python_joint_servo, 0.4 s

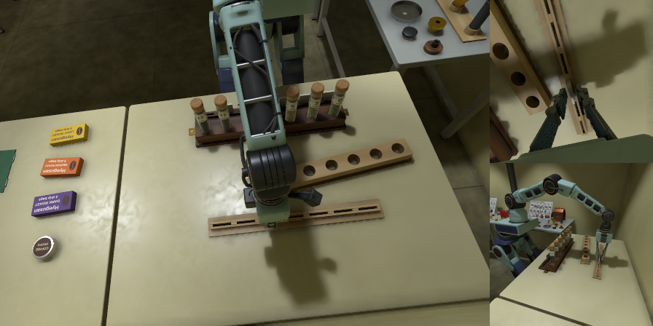R joints 13 67 19 56 -20 61 -85, 685 -51 57, 0 0 -100, 100 -1 0, 23. Torso joints 343. Base. Camera 868 -79 728, -44 -3 -90, 10 99 -8
arm.servo_j([0.233, 1.162, 0.340, 0.975, -0.357, 1.059, -1.476])
arm.gripper.move(0.023)
torso.move(0.343)
base.move(0.000, 0.000, 0.000)

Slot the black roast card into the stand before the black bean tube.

arm.servo_j([0.233, 1.162, 0.339, 0.977, -0.357, 1.057, -1.476])
arm.gripper.move(0.000)
